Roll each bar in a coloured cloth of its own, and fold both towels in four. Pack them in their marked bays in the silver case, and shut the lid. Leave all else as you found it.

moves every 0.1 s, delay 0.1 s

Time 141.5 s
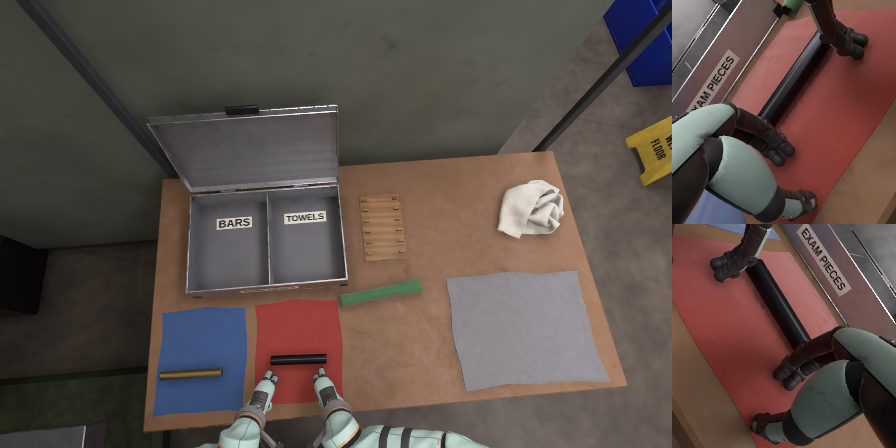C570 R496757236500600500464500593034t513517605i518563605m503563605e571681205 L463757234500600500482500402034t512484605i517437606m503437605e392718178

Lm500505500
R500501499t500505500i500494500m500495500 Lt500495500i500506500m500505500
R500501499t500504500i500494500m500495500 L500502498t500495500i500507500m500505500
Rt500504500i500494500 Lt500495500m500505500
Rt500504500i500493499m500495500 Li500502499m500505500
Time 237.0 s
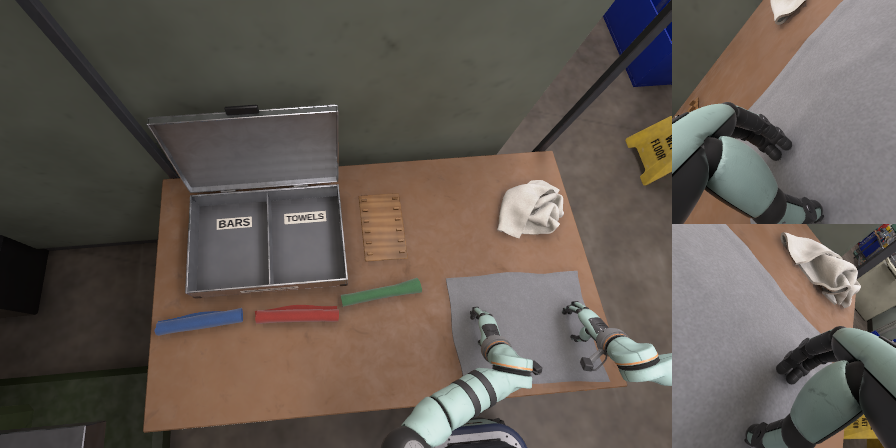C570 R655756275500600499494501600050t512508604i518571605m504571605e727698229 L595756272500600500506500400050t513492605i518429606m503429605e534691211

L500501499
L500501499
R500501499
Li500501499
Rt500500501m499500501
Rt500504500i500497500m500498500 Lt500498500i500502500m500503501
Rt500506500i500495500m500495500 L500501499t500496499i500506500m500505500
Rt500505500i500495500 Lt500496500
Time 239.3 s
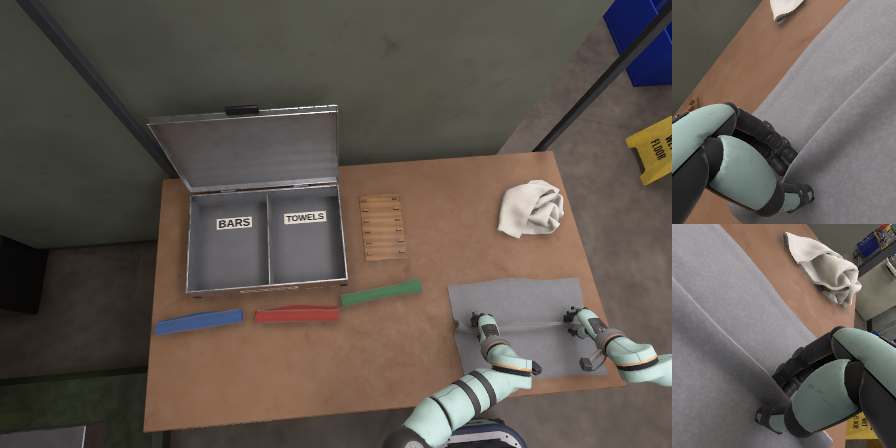C570 R655756275500600499494501600014t512524605i518551606m504551605e726699228 L595756272500600500506500400018t513478605i518446605m503448605e534692211

Rt500506499i500493499m500495500 Lt500494499i500505500m500504500
Rt500507499i500493499m500495500 Lt500494500i500505500m500504500
Rt500507499i500493499m500495500 Li500505500m500504500
Rm500495500 Lt500496500i500505500m500504500
Rt500501500i500498500m500495500 Lt500494500i500506500m500505500
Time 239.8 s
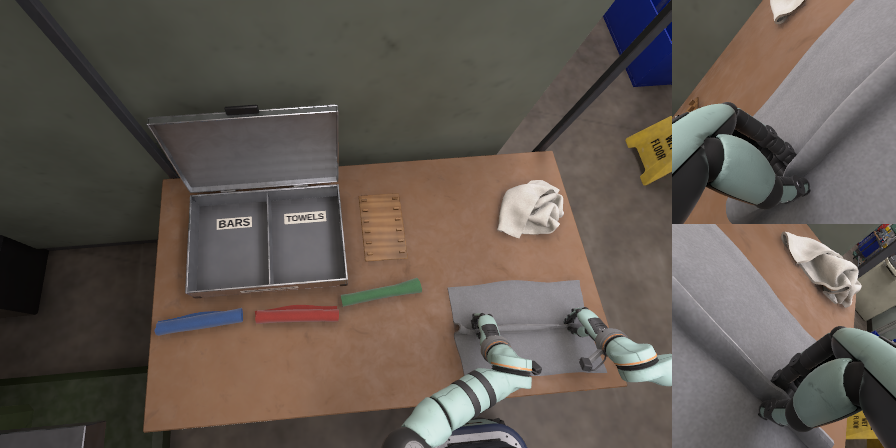C570 R655756275500600499494501600003t512529605i518544606m504545606e726699229 L595756272500600500506500400006t513472605i518453606m503454605e534692211

Rm500494499 Lt500493499i500506499m500505500
Rt501506499i500496499m500499499 Li500507498m500505500
Rt501511497i499493497m500498498 Lt500497499i500503499m500506500
Rt501515496i499491497m500497498 Lt500492498i499504499m500502499
Rt501515495i499491496 Lt501487497i499507498m501503498
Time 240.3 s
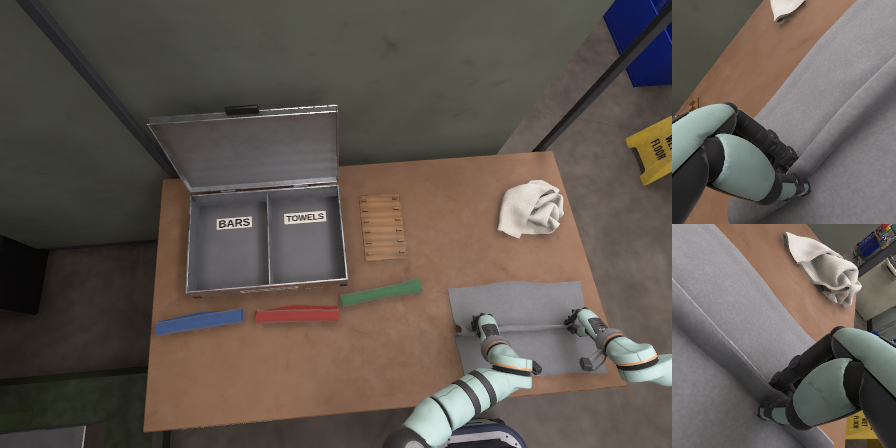C570 R655756275500600499494501600002t512528606i518543606m504543605e726699229 L595756272500600500506500400003t513472606i518456606m503458607e534692211

Lt501483495i499509497m501504497
R500502499
hold
L500503499i499509497
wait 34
R501501499 L500501499
R501499499 L500499499
R500495499501500500500 L500495499
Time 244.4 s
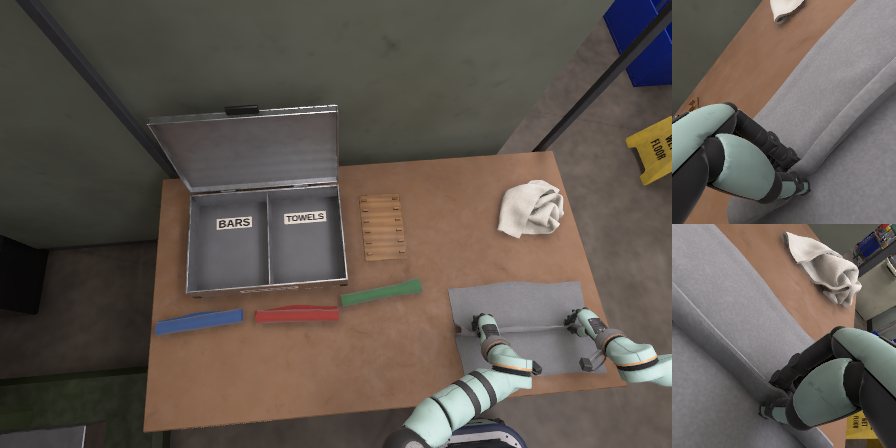C570 R655756275500600499494501600001t512529605i519543606m503543606e726699228 L595756271500600500506500400002t513471606i519456606m504457606e534692211

R500490499502500500500 L500490499501500500500
R501486498502500500500 L500486498502500500500
R500483498502500500500 L500484498502500500500
R500482499502500500500 L500483499502500501500
R500483500502500500500 L500483500502500501500
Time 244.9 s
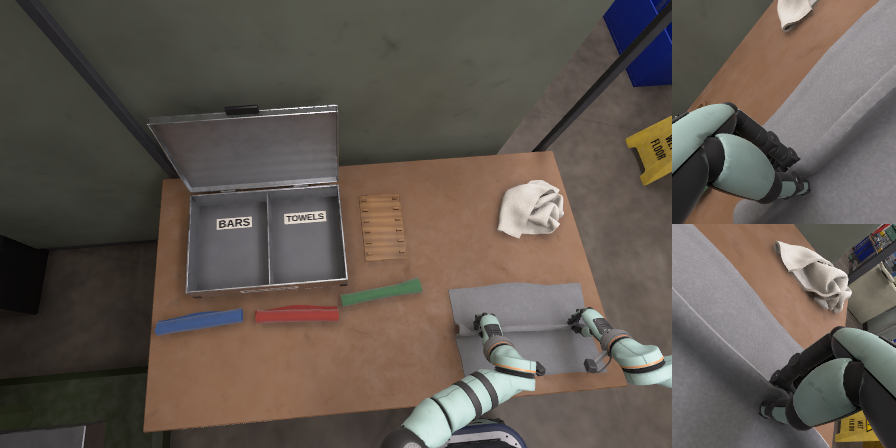C570 R655751275500600502494498600001t512530605i519543606m503543606e727696229 L595751272500600502506502400002t513471606i519456606m504457606e533689211

R500482502504500500500 L500482501504500500500
R500481503507500500500 L500481502507500500500e498491499
R499480504508500501500 L500480503508500500500
R500479504508500501500 L500479504509500501500
R500479505509500500500 L500479505509500501500
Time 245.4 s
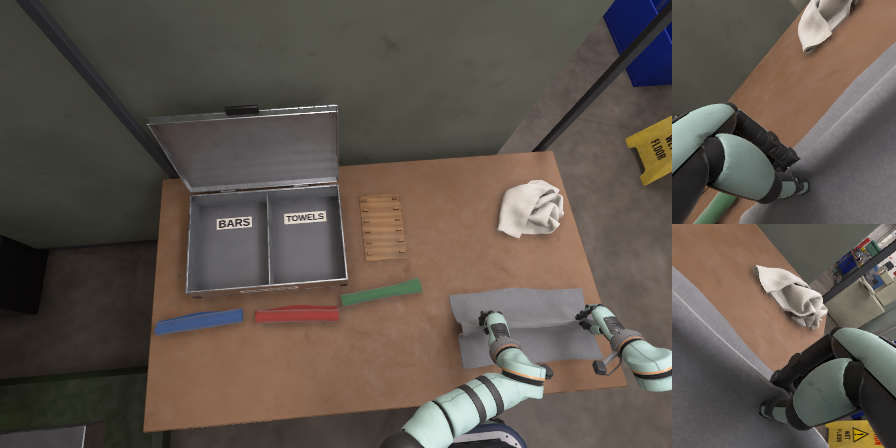C570 R655741277499599511494489599001t512530605i519543606m503543606e729692229 L595741273500599511506511401002t513471606i519456606m504457606e531684210

R499480506509500500500e500493501 L499480505509500500500
R499482508509500501500e500494501 L499482506509500500500
R499483510509500501500 L499483508509500501500
R499485513509500500500 L499485511509500501500
R499487514509500500500 L499487513509500501500
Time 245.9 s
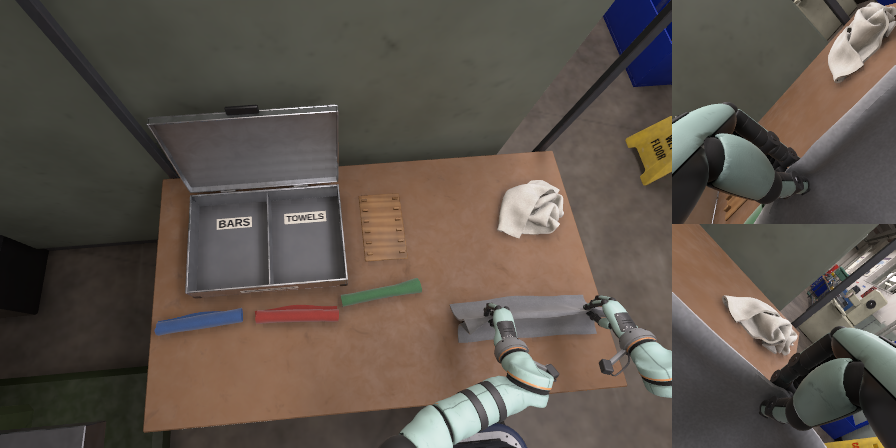C570 R654731282498596528494472596000t512530605i519543606m503543606e729689229 L594731278498596528506528404002t513471606i519456606m504457606e530683210

R499489513509500501500 L499490512508500500500
R499491511507500501500 L499491509507500500500
R499493507505500500500 L500493506505500500500
R500495504504500500500 L500495503503500500500
hold
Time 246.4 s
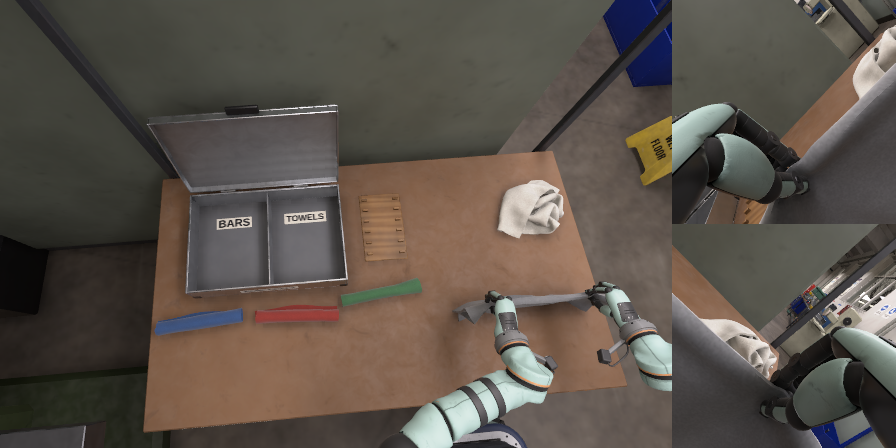C570 R654726290498591541495459591000t512530605i519543606m503543606e728690229 L594726284498591541506541409002t513471606i519456606m504457606e531684210

L500498499501500500500
R500499499
hold
hold
hold
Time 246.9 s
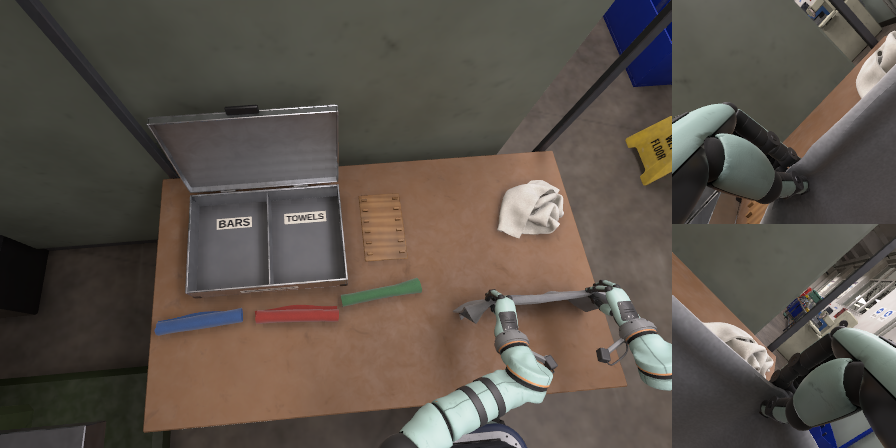C570 R654726291498591542495458590000t512530605i519543606m503543606e728690229 L594726285498591542506542410002t513471606i519456606m504457606e531684210

hold
hold
hold
hold
hold
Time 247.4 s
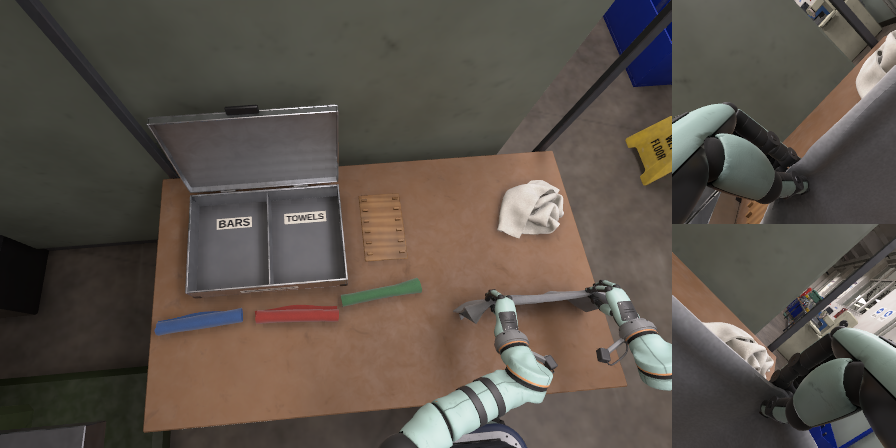C570 R654726291498591542495458590000t512530605i519543606m503543606e728690229 L594726285498591542506542410002t513471606i519456606m504457606e531684210

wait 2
R500498501 L500498501
R500498503 L500498504501500500500
R500498507501500500500 L499499508
R500498511502499500500 L498499512502500501500
R500499514503499500500 L498498516503499501500
R500499515503499500500 L499499517503499500500e508501506
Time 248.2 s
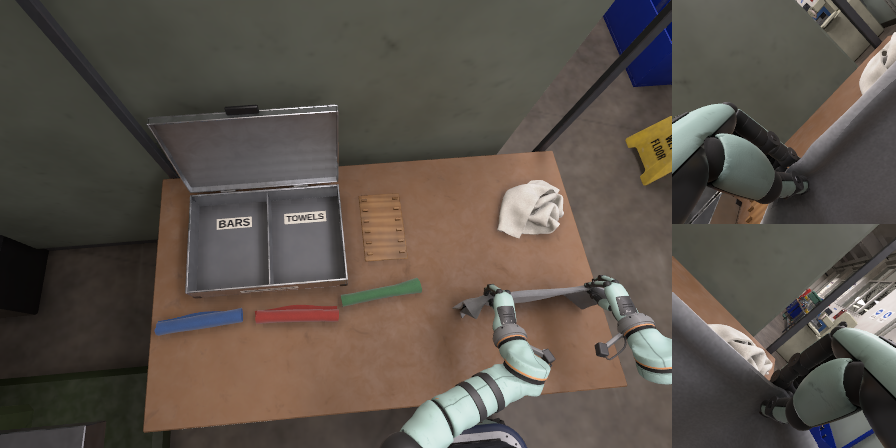C570 R653726294497590543494457590000t512530605i519543606m503543606e727690230 L593726289497590544505544410002t513471606i519456606m504457606e532684211

R500500511503499500500 L499500512503499500500
R500502505503500501500 L499502505503500500500
R500506495504500501500e500505499 L500506496504500500500
R501509487504500500500 L500509488504500500500
R502510484504500500500 L501510483504500500500
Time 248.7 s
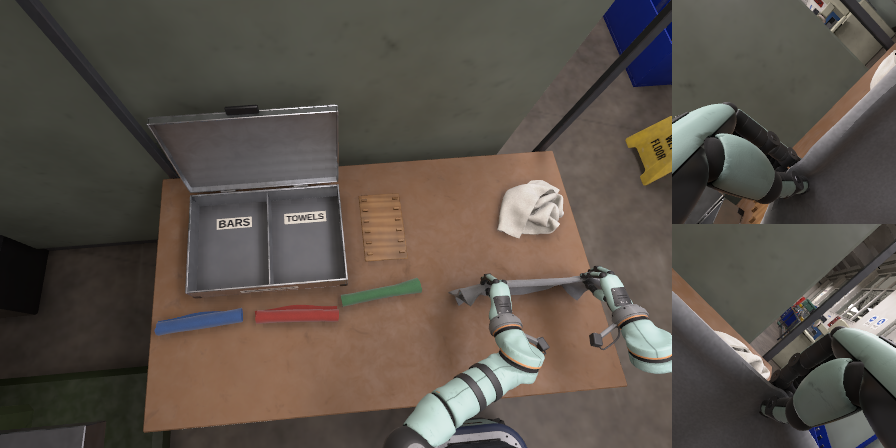C570 R653728299496587548494451587000t512530605i519543606m503543606e726692230 L593728294497587548506549413002t513470606i519456606m504457606e534687212

R502510483504500500500 L502510482504500501500
R502510482503500500500 L501510482503500501500
R502509481503500501500 L501509482503500500500
R502508481503500500500 L501508481503500500500e497509496
R502507481503500500500 L501508481503500500500e497508496
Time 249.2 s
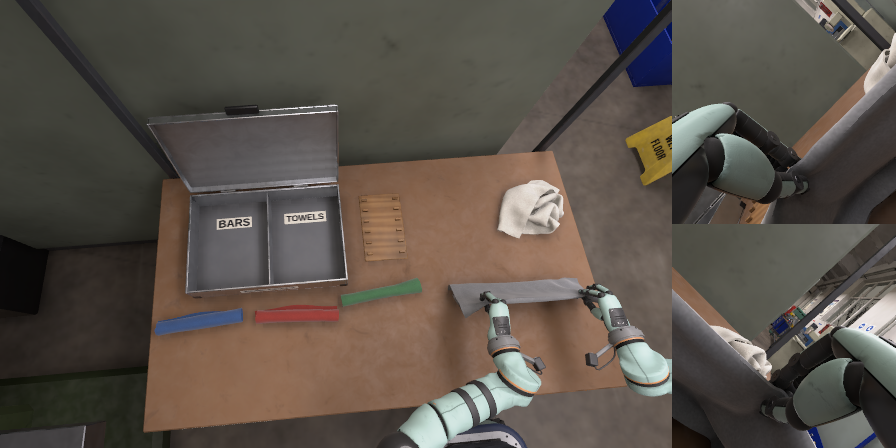C570 R654733291496584554494446584000t512530605i519543606m503543606e729699227 L593733286496584554506554416002t513470606i519456606m504457606e531694209

R502507481503500500500 L501508481503500500500
R502508481502500500500e503508496 L502507481
R502508481502500500500e502508496 L502508481502500501500
R502509481503500500500e502511494 L501509481503500501500
R501509482503500500500 L501509482503500500500
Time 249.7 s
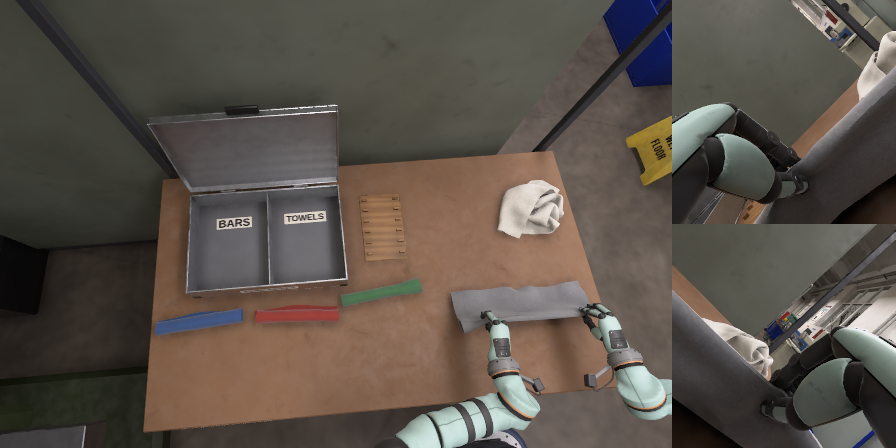C570 R655739280496581558494442581000t512530605i519543606m503543606e732704224 L595739275496581558506558419002t513470606i519456606m504457606e529699206

R502510482502500500500 L502509482502500500500
R502510482502500500500 L502510482502500500500
R502509482503500500500 L501510482503500500500
R501509482503500500500 L501510482503500501500e500512495
R502510482502500500500e500511495 L502509482502500500500e501511496
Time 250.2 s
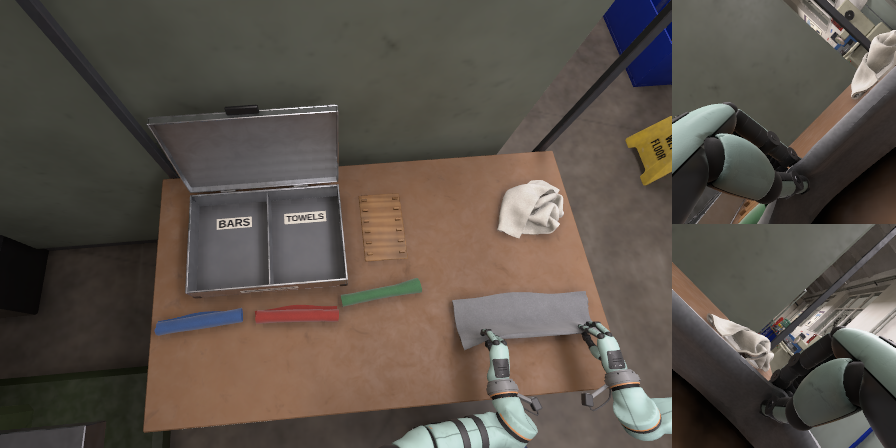C570 R656745270495578562494438578000t512531605i519543606m503543606e733712220 L595745266496578562506562422001t513470606i519456606m504457606e528707202

R502510482502500500500e501510494 L502509482502500500500e501512495
R502508483e501510493 L502509482
R502508482e501510493 L501509482
R502508481e501510493 L501508482
R501507483 L501507483
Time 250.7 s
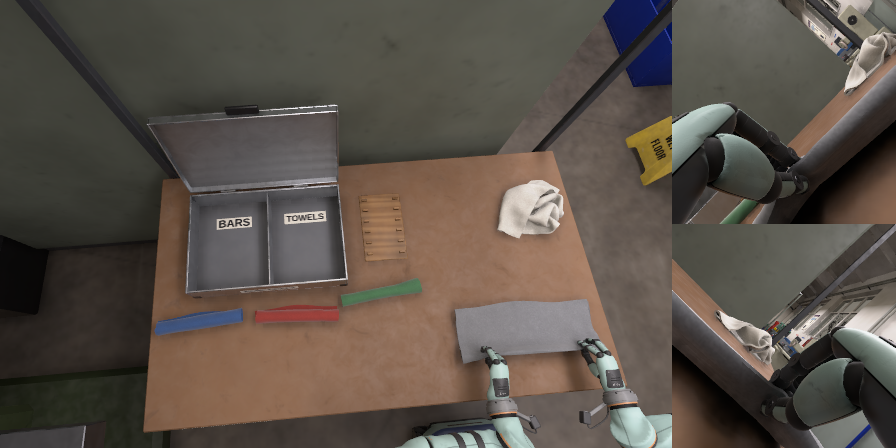C570 R657750262495576564494435576000t512531605i519543606m503543606e734718216 L596750257496576564505565424001t513470606i519456606m504457606e528713198

R501506486 L501506486
R501504490 L501504490
R501502494 L501501494
R501500497 L500500497
hold
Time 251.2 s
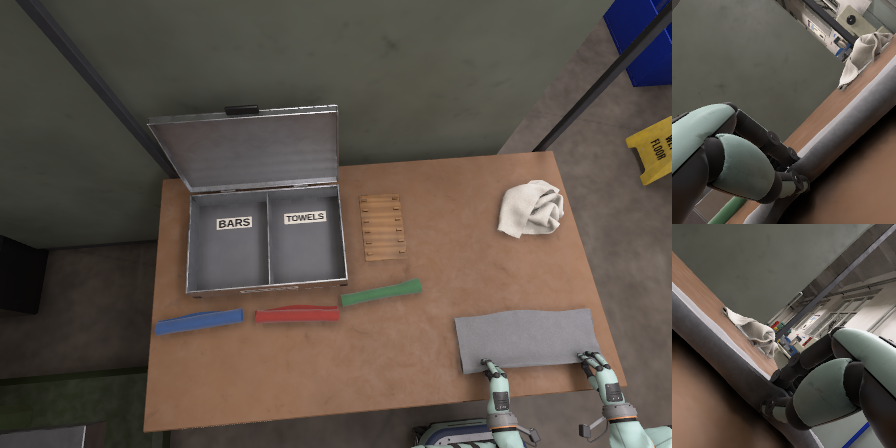C570 R657754254495576564494436576000t512531605i519543606m503543606e734722213 L597754250496576564505565424001t513470606i519456606m504457606e528718195

L500499499
hold
Ri498491497
Rt501507498i498496499m500500499 Lt501491497i498504498m500500498
Rt500498499i499506500m500508499 Lt500501498i499494500m500492499
Rt500491500i499513500m500514500 Lt500508499i499488499m500488499
